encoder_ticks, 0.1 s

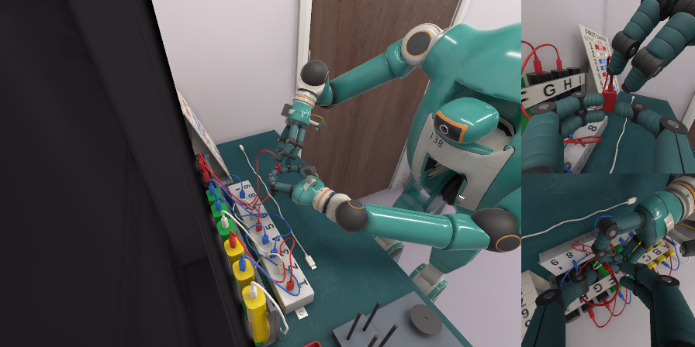R joints 30 47 -5 124 52 -85 -31, 498 -234 203, 61 31 -73, 14 86 48, 32, tips 0 -25 146, 12 24 147, -12 24 146. L joints 45 -5 -24 65 91 -38 15, 522 -229 163, 27 -96 -2, -96 -28 2, 10, tips 0 15 129, 12 -13 130, -12 -11 130. Torso joints 484. Base. Camera 808 253 633, -34 -68 -65, -88 47 -4
2395,2581,1988,3454,2638,1086,1696,32,0,-25,146,12,24,147,-12,24,146,2560,1992,1779,2790,3081,1615,2224,10,0,15,129,12,-13,130,-12,-11,130,484,0,0,2048

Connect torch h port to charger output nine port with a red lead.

2395,2580,1987,3451,2638,1088,1696,32,0,-25,146,12,24,146,-12,24,146,2561,1992,1779,2788,3081,1616,2222,0,0,6,124,12,-4,126,-12,-4,126,484,0,0,2048
